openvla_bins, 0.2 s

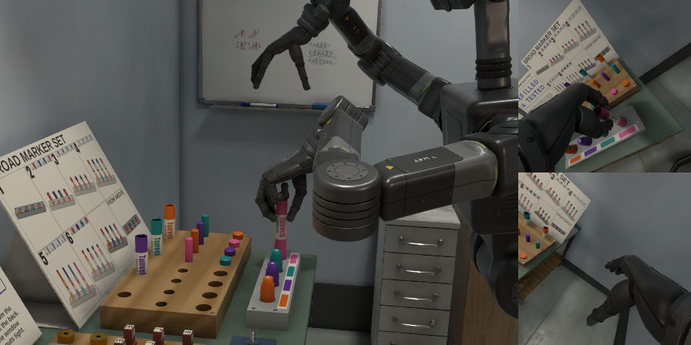R 52 -206 1591, -2 97 24, -100 -4 7, 96, tips 15 -12 123, 21 106 124, 4 106 125, -13 107 122, -28 104 102. L 44 81 1319, -4 97 26, 99 8 -12, 16, tips 14 -30 124, 23 -61 125, 5 -62 125, -10 -43 55, -22 -42 50. Base. Camera 481, 3 -97 -24

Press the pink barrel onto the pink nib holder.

128 128 128 128 128 128 255 128 128 128 128 128 128 128 128 128 128 128 128 128 128 128 128 116 125 128 128 128 48 128 129 128 128 127 128 128 126 128 128 128 128 128 128 128 128 128 128
